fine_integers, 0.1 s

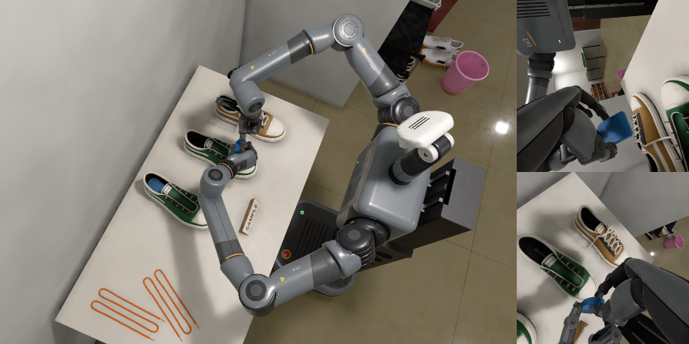R 503 -21 238, -12 58 -81, -5 -82 -57, 0, tips 16 34 124, 24 56 125, 6 44 68, -13 40 60. L 496 3 225, 38 -76 -52, 89 46 -2, 25, tips 16 -16 123, 26 -69 125, 6 -45 63, -14 -43 57. Base. Camera 371 526 1452, 3 -35 -93, -92 -38 11
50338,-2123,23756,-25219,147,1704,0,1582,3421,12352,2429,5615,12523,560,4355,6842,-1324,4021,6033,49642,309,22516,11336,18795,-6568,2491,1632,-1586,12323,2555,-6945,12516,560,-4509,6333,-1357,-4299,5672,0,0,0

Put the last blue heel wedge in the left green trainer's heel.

50300,-2159,23784,-25220,139,1701,0,1797,4621,11988,2332,4485,12103,560,4354,6584,-1321,4070,5863,49663,350,22516,11333,18799,-6561,2388,1579,-1526,12326,2555,-6947,12517,560,-4517,6334,-1348,-4309,5674,4,0,-3
